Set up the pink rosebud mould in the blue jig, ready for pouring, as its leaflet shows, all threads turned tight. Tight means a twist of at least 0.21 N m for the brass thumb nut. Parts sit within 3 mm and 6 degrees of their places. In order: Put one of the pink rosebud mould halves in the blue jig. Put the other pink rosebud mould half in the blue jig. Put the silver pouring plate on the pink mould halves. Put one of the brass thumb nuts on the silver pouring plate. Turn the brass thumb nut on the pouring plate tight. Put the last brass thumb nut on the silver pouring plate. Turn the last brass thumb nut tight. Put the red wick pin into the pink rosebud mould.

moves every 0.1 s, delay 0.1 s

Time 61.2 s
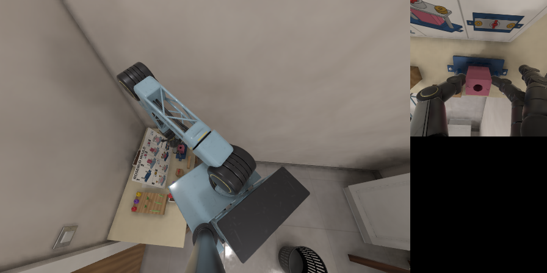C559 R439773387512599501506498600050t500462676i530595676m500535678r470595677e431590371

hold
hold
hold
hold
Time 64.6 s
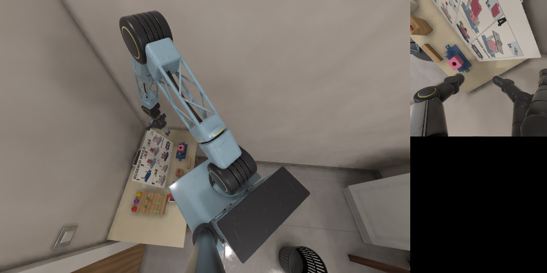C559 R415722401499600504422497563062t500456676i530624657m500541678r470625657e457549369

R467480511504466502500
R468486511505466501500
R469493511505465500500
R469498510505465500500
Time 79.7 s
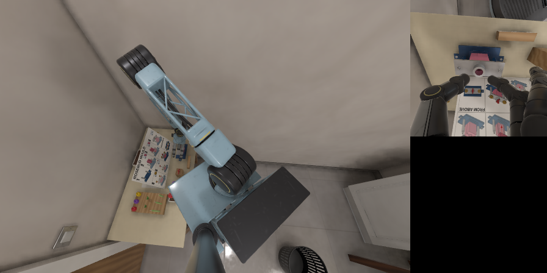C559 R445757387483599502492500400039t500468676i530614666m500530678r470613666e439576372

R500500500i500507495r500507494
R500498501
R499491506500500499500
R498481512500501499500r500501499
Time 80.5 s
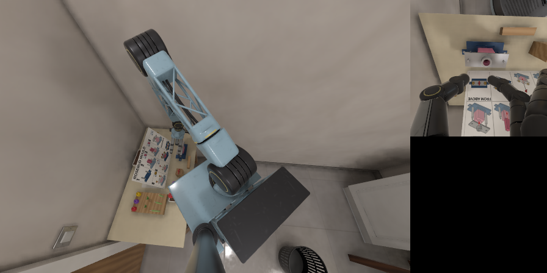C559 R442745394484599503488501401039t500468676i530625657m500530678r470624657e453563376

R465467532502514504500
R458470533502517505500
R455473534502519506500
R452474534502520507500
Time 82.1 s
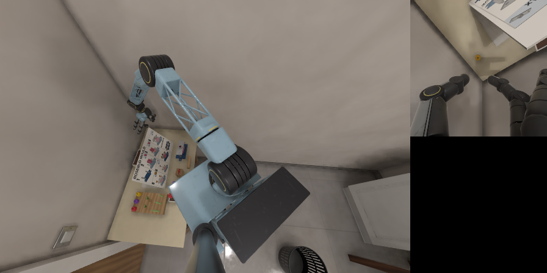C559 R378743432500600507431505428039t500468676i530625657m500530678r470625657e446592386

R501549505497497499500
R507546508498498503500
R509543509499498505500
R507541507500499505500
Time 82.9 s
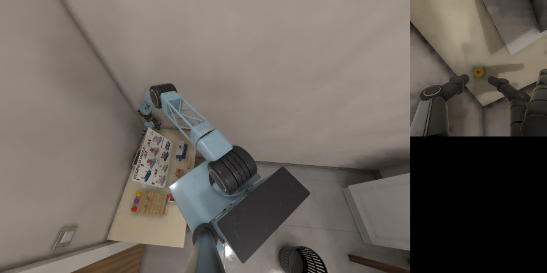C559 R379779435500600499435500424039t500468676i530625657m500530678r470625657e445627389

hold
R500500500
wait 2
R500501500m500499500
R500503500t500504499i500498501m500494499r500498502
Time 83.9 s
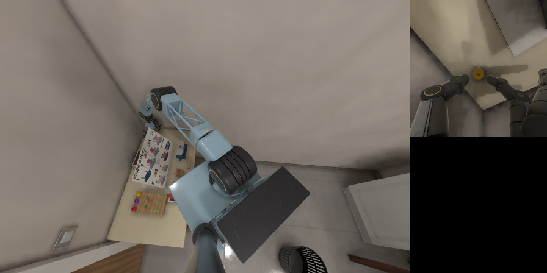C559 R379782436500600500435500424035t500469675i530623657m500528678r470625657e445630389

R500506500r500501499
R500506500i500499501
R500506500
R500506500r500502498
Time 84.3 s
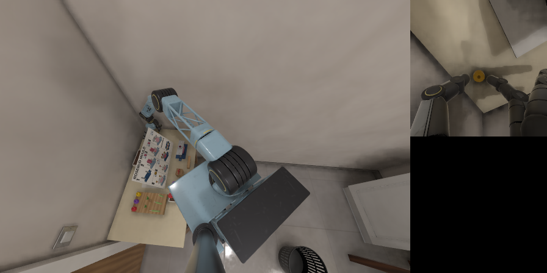C559 R379785436500600500435500424036t500469676i530624657m500528678r470623658e445633389

R500506500
R500506500
R500505500
R500500500
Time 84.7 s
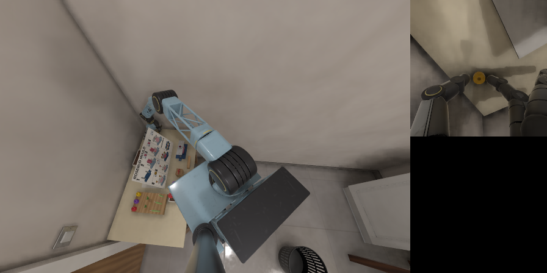C559 R379787436500600500435500424035t500469676i530624657m500528678r470623659e445636388

hold
hold
hold
hold
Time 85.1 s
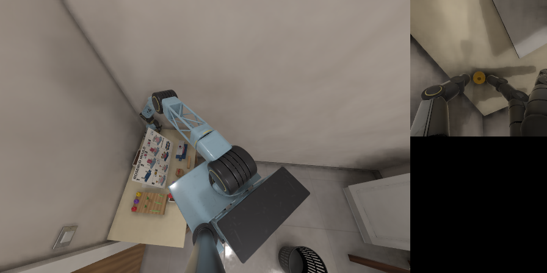C559 R379787436500600500435500424035t500469676i530624657m500528678r470623659e445636388

hold
R500500499t500502500m500498500r500502498
Rt500506500m500494500
hold
Rt500506500m500494500
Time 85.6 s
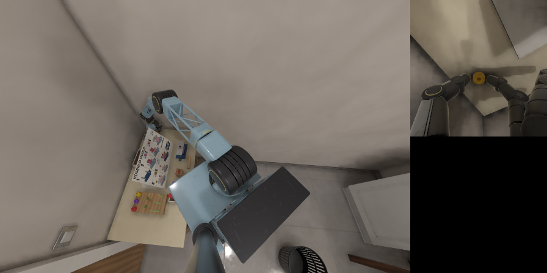C559 R379787436500600500435500424032t500471676i530624657m500526678r470622659e445636388

Rt500506500m500494500
Rt500505500m500498500
Rt500502499m500496498r500502498
Rt500505498i500497502m500491496r500499500
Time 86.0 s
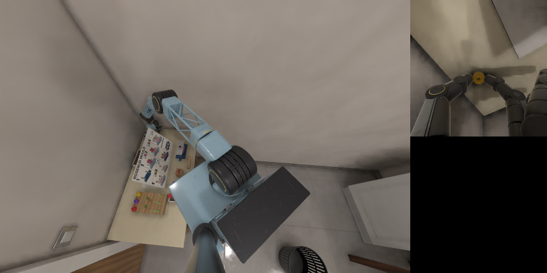C559 R379787436500600500435500424023t500476677i530624657m500522679r470622659e445635388

Rt500507497i500493506m500486495r500495504
Ri500490508m500487496r500493506
R500498500t500508497i500492506r500494505
R500490499i500494504r500495503
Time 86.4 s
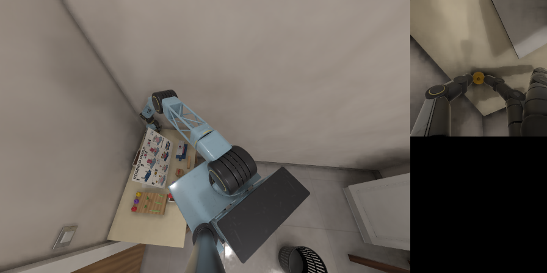C559 R379787436500600500435500424021t500476676i530616665m500521678r470615666e445636388

R498478498500499500500i500497502r500495503
R497465496
R496457495500499500500
R496454494499498500500
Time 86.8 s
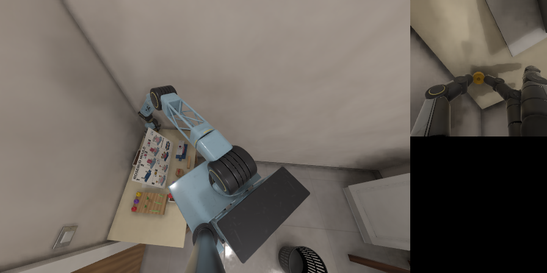C559 R379779435500600500436500423021t500477676i530605672m500521678r470604673e444627389

R496454494
R496454494499498499500
R495454494
R495454494499498499500
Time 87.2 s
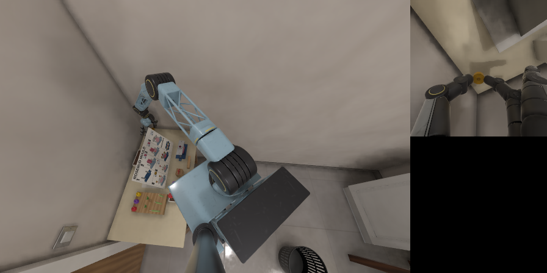C559 R377760432499600500438500422021t500477676i530605672m500521678r470603674e445609389

R496454495
R497454495499499500500
R496454494499498500500
R496453494
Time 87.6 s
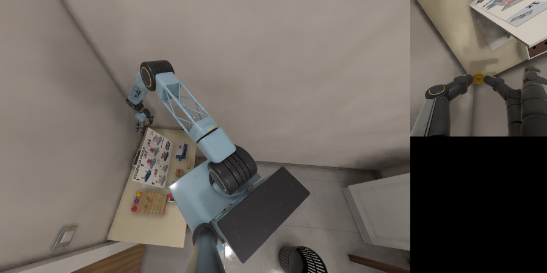C559 R375741430500600500440500420021t500477676i530605672m500521678r470603674e447593387

R498453495499497499500
R504454494500494498500
R511456492502490497500
R525465489504483495500
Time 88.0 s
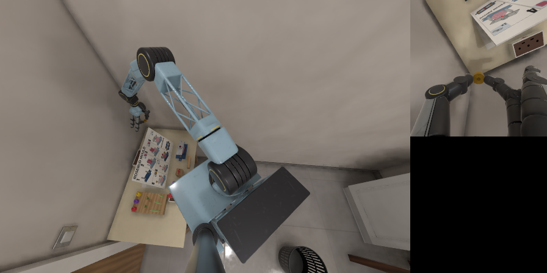C559 R375721427500600500444500417021t500477676i530605672m500521678r470603674e451578384

R539477488505476493500
R550494488505472492500
R554505487504470492500
R554513484502468493500
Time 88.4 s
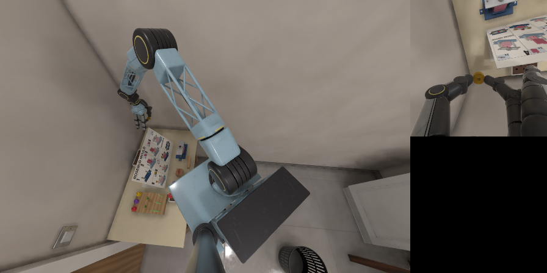C559 R389711423508599508473510404021t500477676i530605672m500521678r470603674e457562379

R552514481500467495500
R551517477497467497500
R549518475496467499500
R547520474495467502500
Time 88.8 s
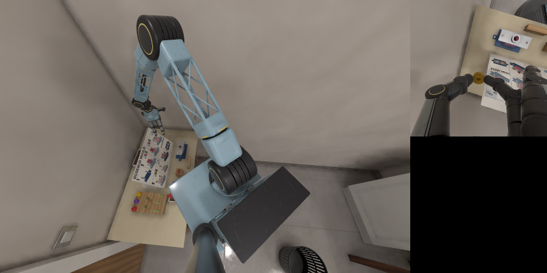C559 R411717415509599513521511403021t500477676i530605672m500521678r470603674e464554378

R544522473495468503500
R541527475495472504500
R536532478495477503500
R529537483495485502500
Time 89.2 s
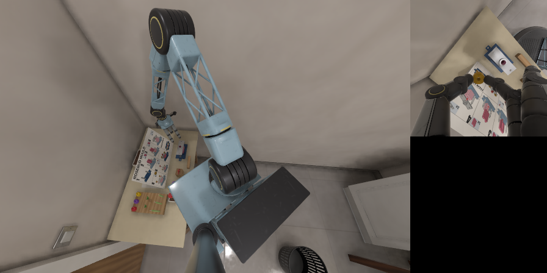C559 R429727404501600510562507422021t500477676i530605672m500521678r470603674e472553382

R521541488496492501500
R514544493497499499500
R510544496497503498500
R507541500498504498500
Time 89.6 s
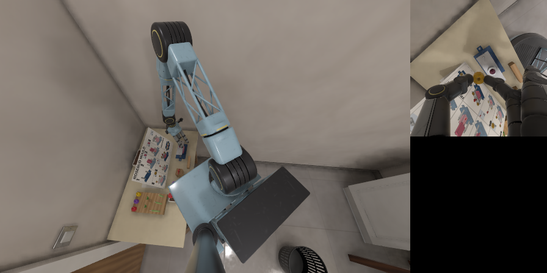C559 R439744398498600504573504432021t500477676i530605672m500521678r470603674e468563387

R508537502499504499500
R505527502
R503517502
R502507502500500499500
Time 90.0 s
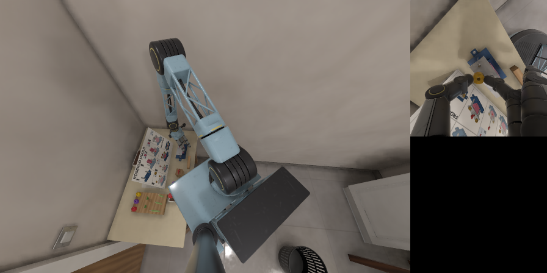C559 R442760398500600501569501428021t500477676i530605672m500521678r470603674e461577390

hold
R500500501500500500500
R499500500
hold
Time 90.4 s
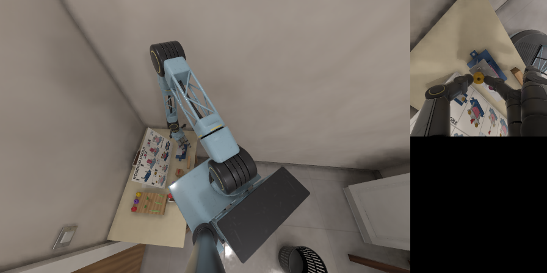C559 R442762398501600501569500428021t500477676i530605672m500521678r470603674e461579391

hold
hold
hold
hold
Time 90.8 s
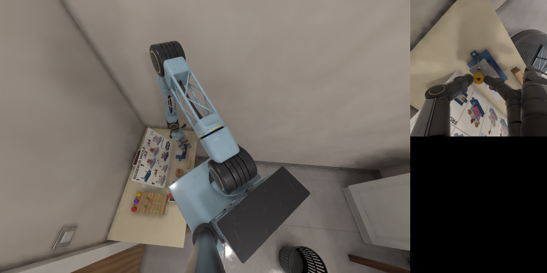C559 R442762399500600501569500428021t500477676i530605672m500521678r470603674e461579391

R502500501
R503500503
R504501504
R504501504
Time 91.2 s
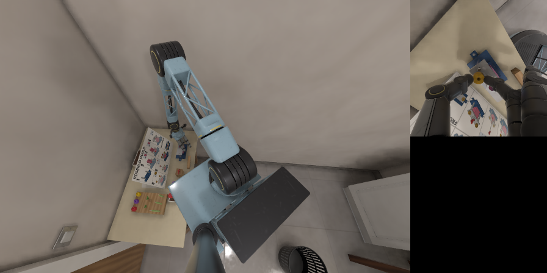C559 R443762399501600501569500428021t500477676i530606672m500521678r470603674e462579392

R503501503499500501500
R503501502
R504501503
R503501503
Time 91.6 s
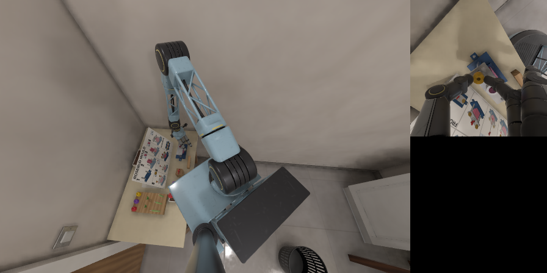C559 R445762400500600500569500428021t500477676i530606672m500521678r470603674e465580394

R501502502
R501503500
R501504500
R500504500
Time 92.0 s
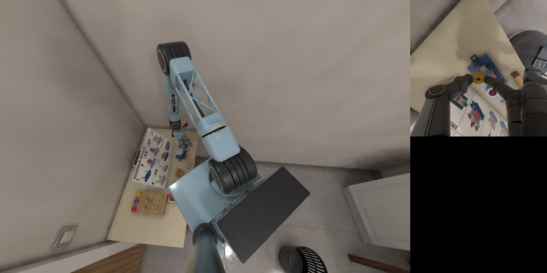C559 R445763401500600500569500428021t500477676i530606672m500521678r470603674e466581395

R500504500
R500500500
hold
hold
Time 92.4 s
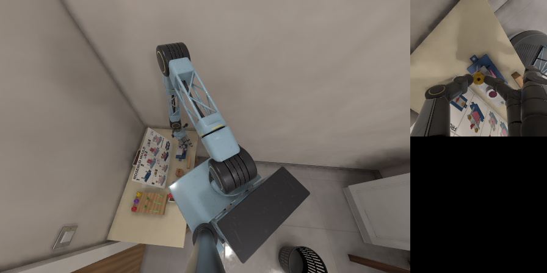C559 R446764401500600500569500428021t500477675i530606672m500521678r470603674e466582395

hold
hold
R500500500
hold
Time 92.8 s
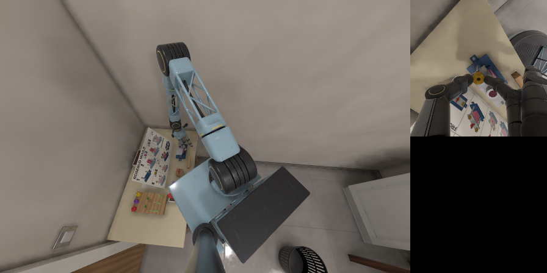C559 R446764401500600500569500428021t500477675i530606672m500521678r470603674e466582395

R500499500
R500498500
hold
R501499499
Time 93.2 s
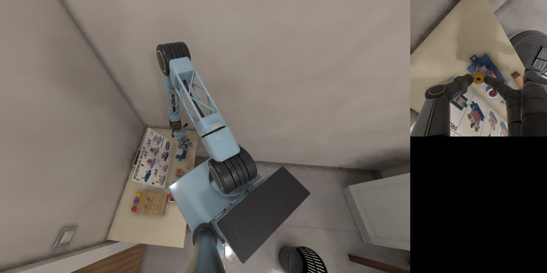C559 R446764401500600500569500428021t500477675i530606672m500521678r470603674e466581395

R501501499
R500503500
R500504500
R500504500
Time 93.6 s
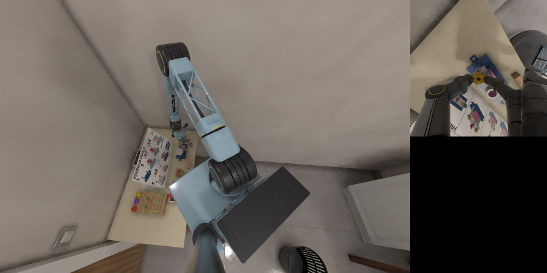C559 R446765401500600500569500428021t500477675i530606672m500521678r470603674e465582395

R500503500
hold
R500500500
hold
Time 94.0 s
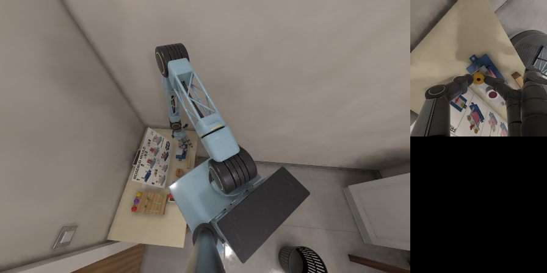C559 R445765401500600500569500428021t500477675i530606672m500521678r470603674e464583395

hold
R501500501
hold
hold
R501500501500504499500
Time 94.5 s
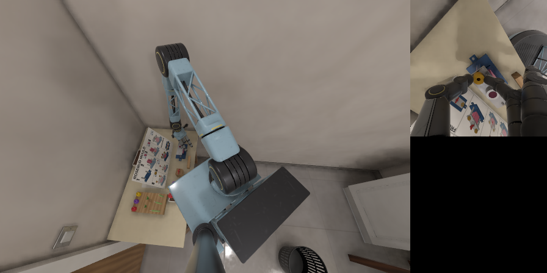C559 R446765401500600500569500428021t500477675i530606672m500521678r470603674e465582395

R501500501500508499500
R500500501500514500500
R500500501500519500500
R501500501500529500500
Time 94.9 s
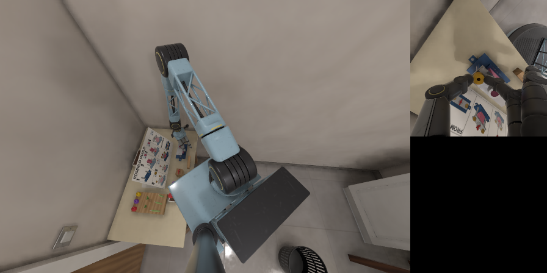C559 R446765401500600500558500419021t500477675i530606672m500521678r470603674e464583395

R501500501500539500500
R501500501500543499500
R500500501500544499500
R501501501500544499500
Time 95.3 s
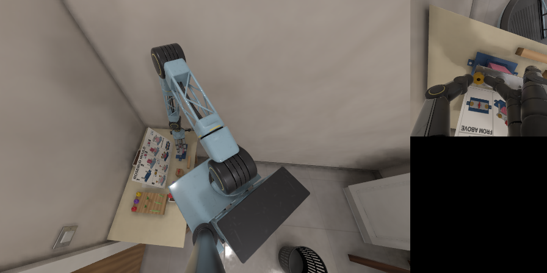C559 R446765401500600500507500400021t500477675i530606672m500521678r470603674e461582393

R501500501500544499500
R501500500500544500500
R501500500501543500500
R501500500500543499500
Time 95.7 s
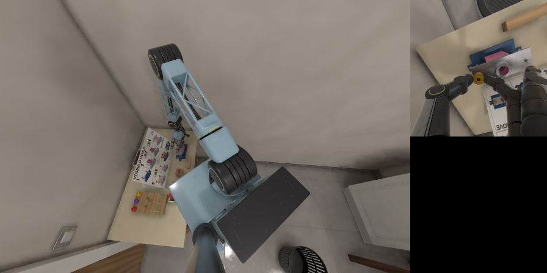C559 R446765401500600500445500416021t500477675i530606672m500521678r470602674e459582391

R500500500500544499500
R501501500500544499500
R501500500500543499500
R501500500500543499500
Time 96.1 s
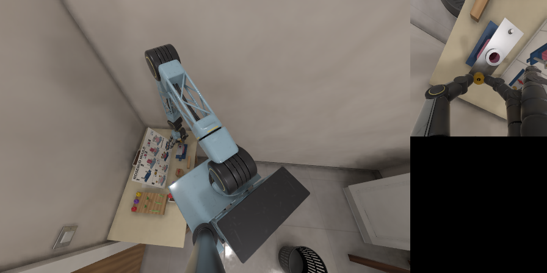C559 R446765401500600500406500466021t500477675i530606672m500521678r470602674e456582389

R501500500500543500500
R501500500501543500500
R501500500500543499500
R500500500500543499500
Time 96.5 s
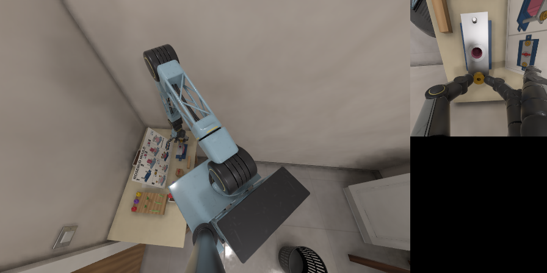C559 R446765401500600500404500529021t500477675i530606672m500521678r470602674e455582388

R500500500500543500500
R501500500500543500500
R501500500500543499500
R500500500500543499500
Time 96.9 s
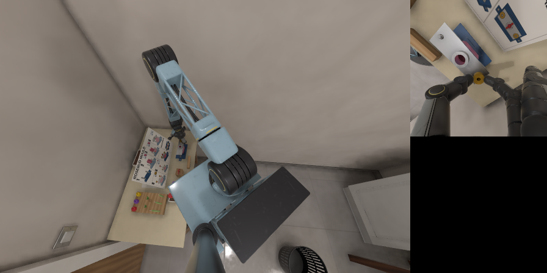C559 R446765401500600499441500580021t500477675i530606672m500521678r470603674e454582388

R500500500500543499500
R501500500500543500500
R501500500500543500500
R500500500500543499500
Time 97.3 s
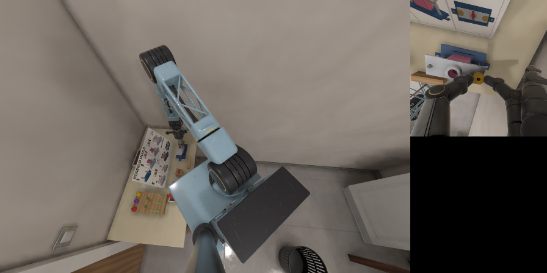C559 R446765401500600499501501600021t500477675i530606672m500521678r470603674e452582386

R500500500500543499500
R500500500501543499500
R501500500501543499500e491500493
R501500500500542500500e488502491
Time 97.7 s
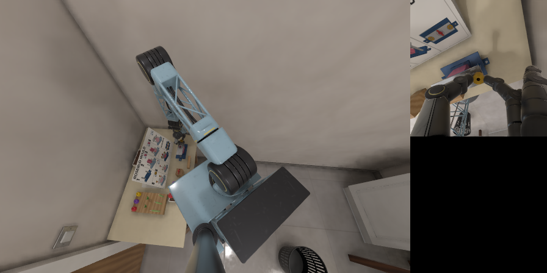C559 R446765401501600500560500580021t500476676i530606672m500520678r470603674e449582384

R500500500500542500500e487502490
R500500500500544499500
R501500500500544499500
R500500500501543499500
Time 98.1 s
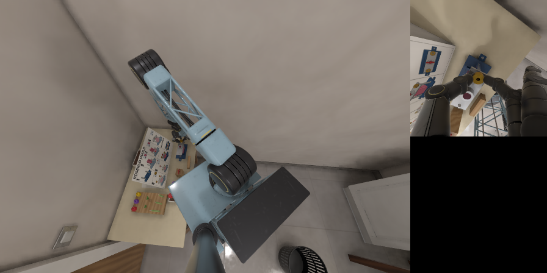C559 R445765401500600499596500529021t500476676i530606672m500520678r470602674e443583379

R501500501501543499500
R501500501500543499500
R501501500500543499500
R501500501501543499500
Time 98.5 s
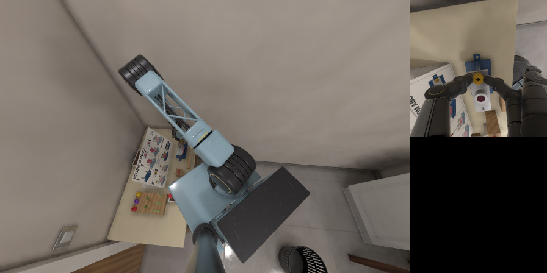C559 R446765401500600499594499466021t500476676i530606672m500520678r470602674e435585373

R501500501501542499500
R501500501501535499500
R501500501500525500500
R501500501500513500500
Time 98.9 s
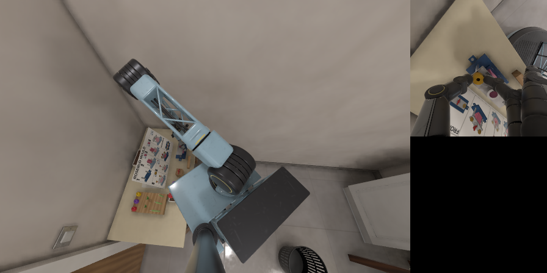C559 R446765401500600500562500421021t500476676i530606672m500520678r470602674e431586369

hold
hold
hold
R501498501t500504499i500501499m500494498r500503498
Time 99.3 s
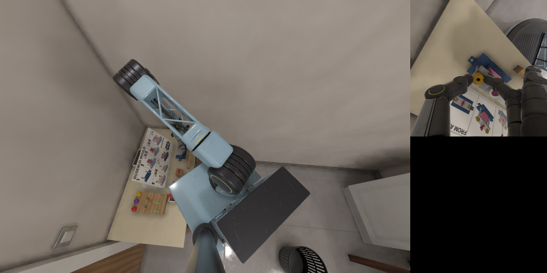C559 R446765401500600500555500417021t500476676i530606672m500520678r470602674e431587368

R500496501t500499500i500501500m500499500r500501500
R500496501500498500500m500501500
R500497501500497500500t500499500i500502499
R500499500500496500500t500498500m500500499
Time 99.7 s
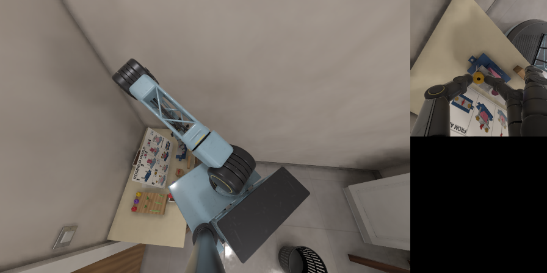C559 R445764401500600500556500417024t500476676i530606672m500522679r470602674e430586368

R500500500500493500500t500498500m500501499
R500500500500488500500t500496500i500503498m500504499r500504498
R500500500500482500500t500497500m500505500e502499502
R500500499500471500500t500498500i500504498m500504500r500504498
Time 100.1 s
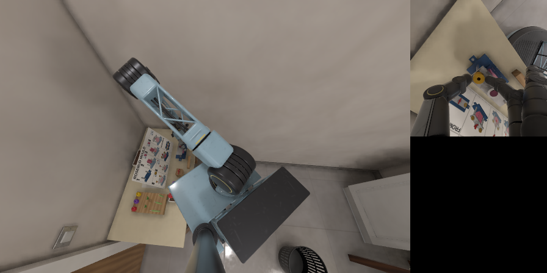C559 R445764402500600500567500426028t500473676i530608670m500525678r470605672e431585368

R500500499500461500500i500509494m500501500r500508494
R500500500499456501500i500508494r500510493e513495512
R501500500499455501500r500510492
R500500499500455501500i500509493r500511491
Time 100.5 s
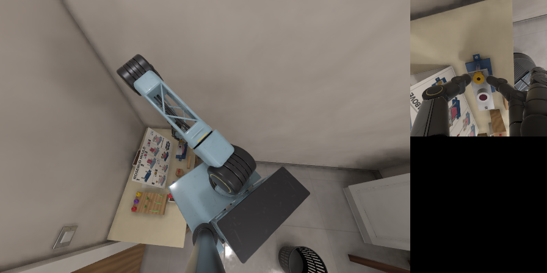C559 R445764401500600500596499473032t500472676i530616665m500527678r470614666e434584372

R500499500500455501500i500508493r500505495
R501499501499455501500r500506495
R500500500499455500500r500504497
R500500499500455500500i500504496
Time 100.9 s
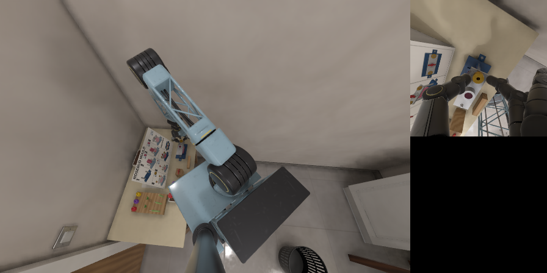C559 R446764401500600499592500539032t500472676i530622660m500527678r470616664e442582379

R500500500500455501500r500505496
R501499501499455501500r500505496
R501500501499455501500i500504496r500505495
R500500499500455501500i500503497
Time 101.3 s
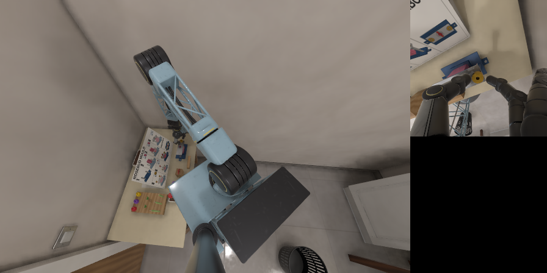C559 R445764401501600500548500588032t500472676i530622660m500527678r470621660e447581382

R500500499500455501500r500504496
R501500500500455500500r500503497
R500500501500455500500r500503497
R500500500500455500500i500503497r500503497
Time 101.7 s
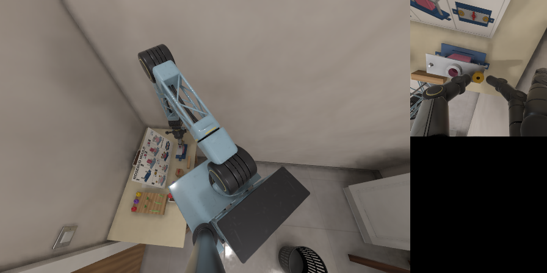C559 R446764401501600500483500598032t500472676i530621661m500527678r470620661e451581385

R500500500499455501500r500503497
R500500500499455501500r500503497
R500500500500455500500i500503497r500503497
R500500500500456500500r500503497
